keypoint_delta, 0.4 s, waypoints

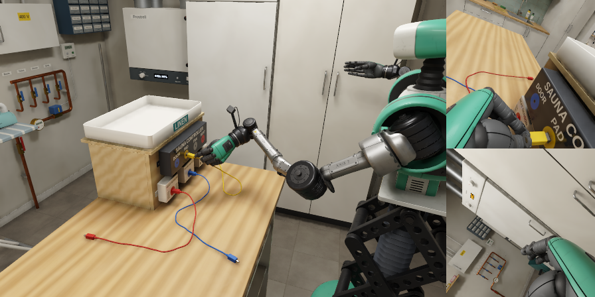R 606 258 1469, -100 1 -2, -2 2 100, 96, tips 15 -12 123, 21 106 124, 4 106 125, -13 107 122, -28 104 102. L -86 508 1014, -83 50 25, 26 -5 97, 0, tips 14 -39 126, 17 -47 124, 7 -44 69, -10 -41 61, -21 -40 56. Base. Camera 1540, 1 43 91, 100 -1 0

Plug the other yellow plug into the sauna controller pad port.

R500500500499500500500501500 L486506498499500499500500499t501486496i501508497m500501500r500500499l501500499 B500500500
